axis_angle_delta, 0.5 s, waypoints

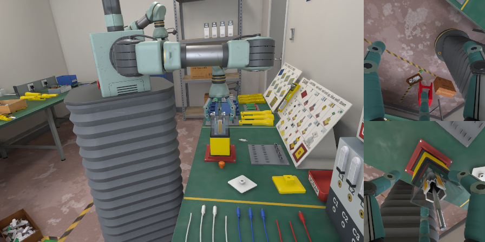R 400 -85 180, -2 -3 -100, -48 -88 3, 96, tips 0 -56 147, 48 28 147, -49 28 146. L 304 451 432, 0 0 -100, 50 -87 0, 142, tips 0 82 147, 71 -41 147, -71 -41 147. Base. Camera -35 -911 532, 28 89 -37, 94 -33 -8

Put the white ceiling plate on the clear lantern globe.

right position: -0.7 -3.8 8.5; gripper: 7.1; thumb: 0.0 1.2 0.0; index: -1.1 -0.7 0.0; middle: 1.2 -0.7 0.0
left position: 0.0 0.0 0.0
base: 0.0 0.0 0.0
